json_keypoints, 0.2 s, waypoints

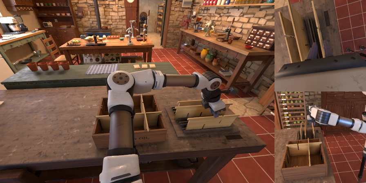R 614 -461 973, -2 -46 -89, -100 4 0, 22. Base. Camera 257 -12 1411, 80 -11 -59, -13 -99 0
{"arm": {"points": [615.9, -405.9, 1079.3, 635.2, -462.3, 973.0, 592.8, -460.6, 972.9]}, "base": [0.0, 0.0, 0.000]}

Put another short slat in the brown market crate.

{"arm": {"points": [615.7, -407.9, 1073.3, 634.9, -464.3, 967.1, 592.6, -462.5, 966.9]}, "base": [-0.1, 0.0, 0.000]}
